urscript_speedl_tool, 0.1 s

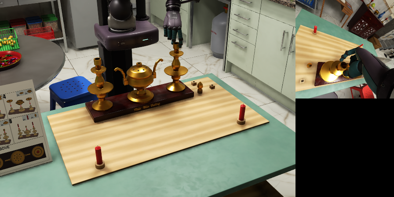R 110 549 1418, 0 100 0, -6 0 -100, 12, tips -1 28 124, 31 64 125, 6 45 69, -10 42 62, -21 40 56. Base. Camera 809, -1 50 86, 100 3 0

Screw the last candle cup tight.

speedl(in_tool([0.000, 0.000, 0.000, 0.00, 0.00, 0.00]), a=5)
rq_move(255)
set_thumb([0.045, 0.053, -0.004])
set_index([-0.037, -0.053, -0.020])
set_middle([0.000, 0.000, 0.000])
set_ring([0.000, 0.000, 0.000])
set_little([0.000, 0.000, 0.000])
set_base([0.000, 0.000, 0.00])
